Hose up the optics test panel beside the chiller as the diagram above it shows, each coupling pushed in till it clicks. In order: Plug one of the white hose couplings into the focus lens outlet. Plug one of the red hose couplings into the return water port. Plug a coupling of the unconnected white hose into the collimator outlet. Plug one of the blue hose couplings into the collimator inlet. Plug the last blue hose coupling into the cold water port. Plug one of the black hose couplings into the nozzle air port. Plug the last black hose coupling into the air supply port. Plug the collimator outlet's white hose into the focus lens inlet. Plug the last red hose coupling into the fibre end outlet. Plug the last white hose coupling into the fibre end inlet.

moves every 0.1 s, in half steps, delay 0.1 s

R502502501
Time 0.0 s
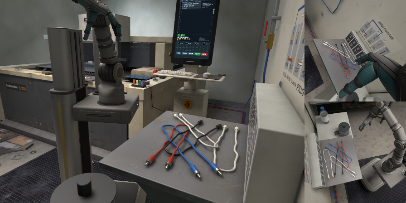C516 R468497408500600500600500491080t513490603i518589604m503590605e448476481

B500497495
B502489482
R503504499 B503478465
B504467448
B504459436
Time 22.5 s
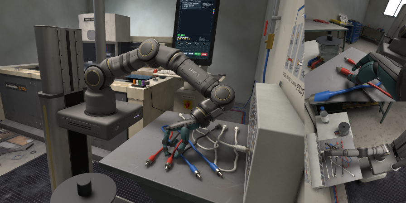C516 R521574376477585453406493532006t513526604i513553605m505537562e505512443

R499512497
hold
Rt499500500
Rt499502500i500498500
Rt499504500i500495500
hold
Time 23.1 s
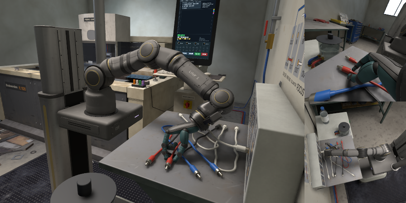C516 R521576376478585453406493532004t514527604i513552605m505537562e505512443

Rt499504500i501495500
Rt499504500i501495500
Ri501495500
Rt499504499i501495499
Rt499510497i501489496m500500498
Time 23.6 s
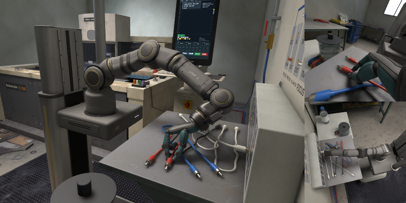C516 R521576376478585453406493532000t514530605i514547606m505537562e505512443

Rt500515495i503484494m500500497
Rt500515495
Ri501485494m500500497
Ri496487494
Rm500500497
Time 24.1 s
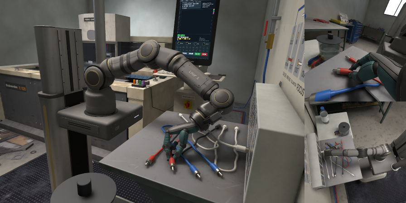C516 R521576375478585453406493532000t514532605i518544606m505537559e505512443

hold
hold
R499494502m500500498
R498480504
R499464506
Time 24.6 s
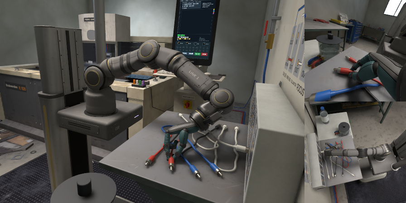C516 R521575376478585453406493532000t513532605i518544606m505537555e505512443

R499452508t501510497i498491497m500500498
R501452509t501506498i497495498
R501456509t501507498m500500499
R501470507i500493497m500500501
hold
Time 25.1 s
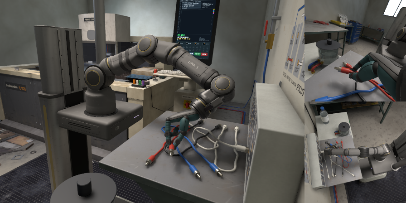C516 R521566377478585453406493532000t511532604i514544606m505537553e504507445

hold
hold
hold
R513492510500496500500
R528484525501488498500
R552480546501474498500
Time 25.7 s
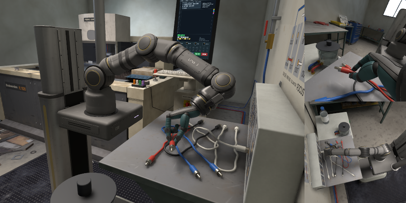C516 R522564378478585453405493531000t511532604i515544605m505537555e503506446

R568484566499460497500
R581490580499448497500
R590494590498440495500
R592498596500434496500
R590502599501432494500
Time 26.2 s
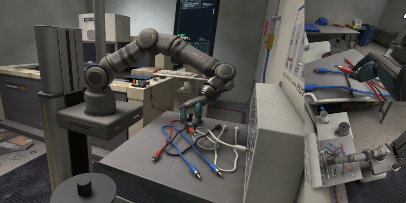C516 R537561392496585448400495501000t511532604i515544605m505537555e503501457

R587504602501432494500i500494498
R586506604501434494500
R585508606502434494500
R585510606502434496500
R583512605502436496500
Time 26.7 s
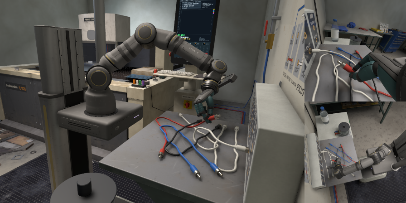C516 R556562414523585453411499455000t512533604i514543605m505537555e499495470

R584514603502438496500
R585516597502444494500
R587516587504448495500e504508517
R584518568503458497500
R578518546503468499500
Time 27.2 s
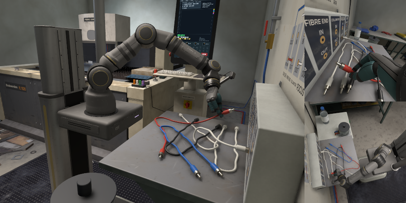C516 R574564435541585468436502423000t512533604i514543605m505537555e498495478

R566516524501480498500
R554514506
R534510497
hold
hold
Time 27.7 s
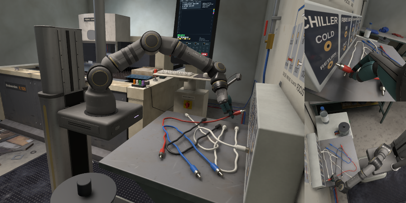C516 R586567439545585473446502416000t512533604i514543605m505537555e503502478

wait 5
R499500497
hold
hold
R503512493
R508520486
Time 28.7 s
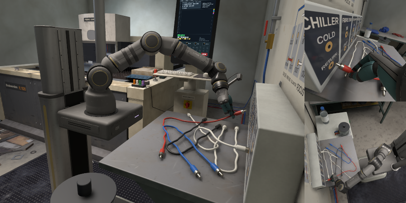C516 R586567439546585473446503416000t512533604i514543605m505537555e503502478

R510528482
R510526482
R507518488
hold
hold
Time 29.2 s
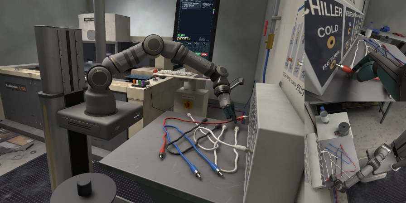C516 R588571436545585473446503416000t512533604i514543605m505537555e505505477

hold
R501502498
R505500498
R508500497
R509500495
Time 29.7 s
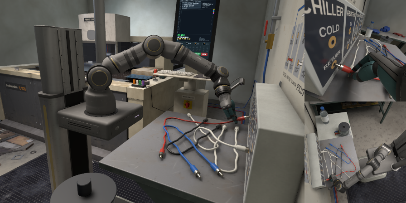C516 R588571436546585473446503416000t512533604i514543605m505537555e506506477

R506500496
R503498499
R501494503t502507498i501494498
R502490505t502508497i501492497
R502488505t503509497i502491497m500500499
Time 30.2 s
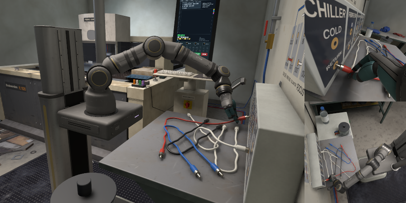C516 R589570436545585473446502416000t511533604i514544605m505537555e506507476

R504486506t503510497i502489496
R504484506t503511496i502488495
R506484507t503512496i502487495m500501499
R506488502
hold
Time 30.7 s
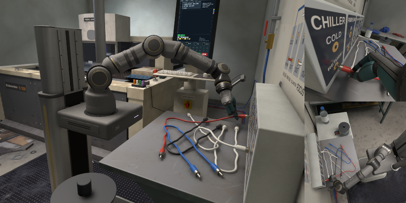C516 R589567438545585473446503416000t510535604i515544606m505538553e506506477

Ri500486494
Rt503511496
hold
hold
R510500498t505515494i503481492
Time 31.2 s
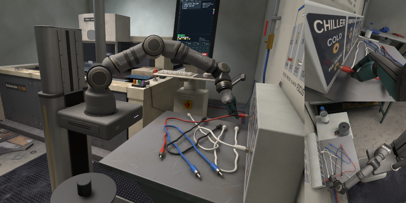C516 R590567438545585473446503416000t510536603i514544606m505538553e506506477

R519498497t505516493i503480491
R526498496
R527502492t505517493
R526502489
R527504488
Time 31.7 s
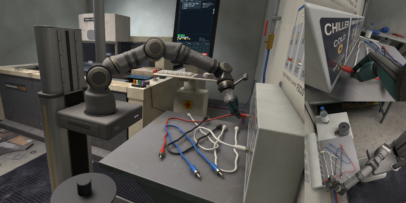C516 R592566438545585473445502416000t508537603i514544606m505538553e507509476

R526502489i504479490
R521504492
hold
hold
R518502493
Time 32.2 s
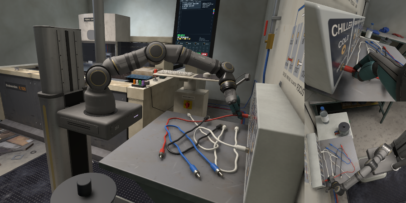C516 R593566437545585473445502417000t506540602i514546606m505538553e509512475

hold
hold
hold
R507502494
R497500497
R494500499
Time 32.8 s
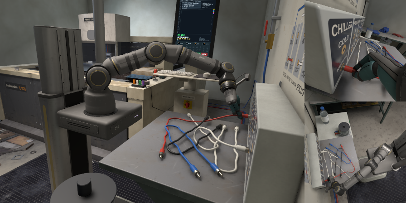C516 R593566437545585473445502417000t506540602i514546606m505538553e509512475

R494500499t508512495i504479490
R496500500t507507498i503486494m500499502
Rt506495501i500499498m500498506
Rt505488502i498507500m500500506
Rt502487502i495509500m500500505
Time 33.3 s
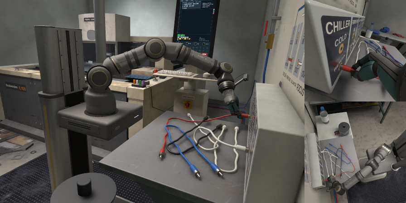C516 R592566438545585473445503416000t511537603i517544605m505537557e508509476

Rt501490501i497509500m500500505
Rt500496501m500500502
Ri499501500m500500502
hold
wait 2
R487480505
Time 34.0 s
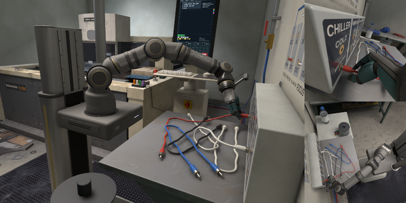C516 R592566438546585473446503416006t513526605i513553605m505537562e507509476

R473456508500496500500
R455436505498484499500
R444432494496466498500
R443448480496448498500
R447468471494434498500
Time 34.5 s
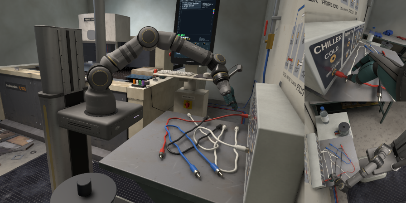C516 R586556438549584477455502411006t513526605i513553605m505537562e500498477

R457486464494426498500
R461498464495424496500
R466504462495422496500
R470508463498424495500
R475510467498432495500
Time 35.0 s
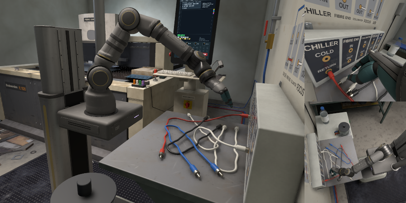C516 R578553432557582502505498400006t513526605i513553605m505537562e482481472

R481510474498442495500
R483514478500450496500
R483520478500448496500e508506517
R481522472500440496500e525512513
R480526470499432493500e539520499
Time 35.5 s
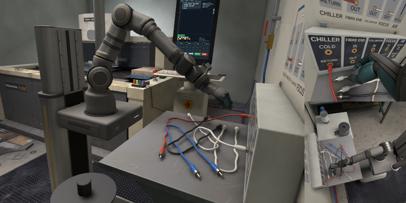C516 R574555427554581524545497411006t513526605i513553605m505537562e477478469

R482528466501426492500e551528472
R484536465501428492500
R488540471503434493500
R492548479502446494500
R497554488503462497500
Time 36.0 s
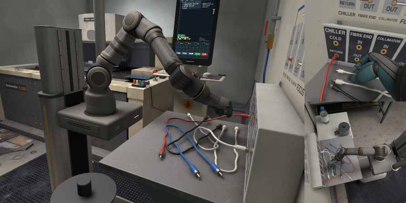C516 R571561422540579547581494442006t513526605i513553605m505537562e488485465

R498550495503476497500
R501534498
R500516500501496498500
hold
hold
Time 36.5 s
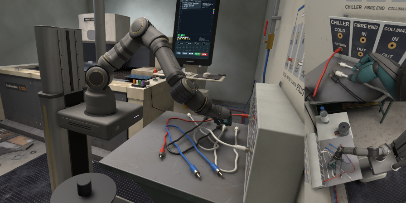C516 R570568421534577554589493454006t513526605i513553605m505537562e496491459

hold
R508510508
R516518520500498500500
R521528526500496500500
R521534528
R516536520
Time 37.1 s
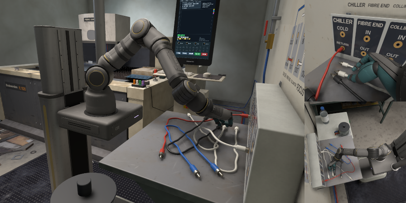C516 R573570424533577554589493455006t513526605i513553605m505537562e496492460

R512534514
R506528507
R503520503
R501512503
R500508500
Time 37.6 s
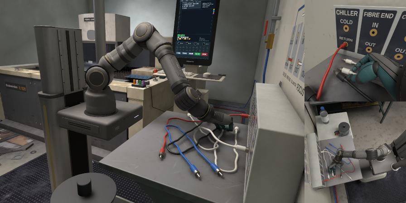C516 R574576427533577554589493455006t513526605i513553605m505537562e499495460

hold
Rt499504500i500497500
Rt499506500i501495500
Ri501495500
Rt499506499i501495500
Rt498503499i500498499
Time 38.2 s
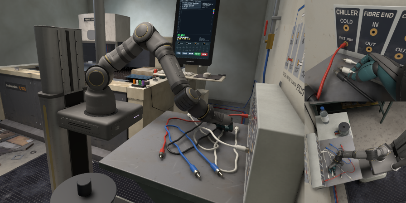C516 R574576427533577554589493455000t515530605i513549606m505537562e499495460

Rt499508497i501493497m500500499
Rt499513496i502488496m500500497
Rt499515495i502486495
Rm500500497
Rm500500497
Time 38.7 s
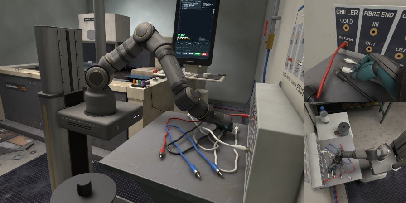C516 R574576427533577554589493455000t515532605i513547605m505537560e499496460

hold
Rm500500497
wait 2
R500492500m500500498
R499478497
R495462496t500512496i502488496m500500498e481476509
